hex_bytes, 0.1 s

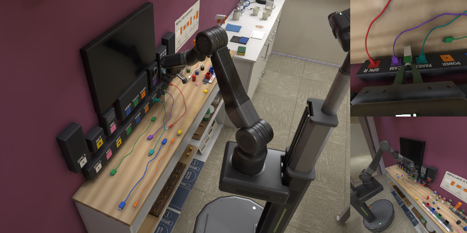R -69 993 1343, -38 91 17, -42 0 -91, 18. Base. Camera 1113, 0 67 74, 100 0 0

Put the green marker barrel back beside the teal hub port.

81E7FE841800800800DC5800800800
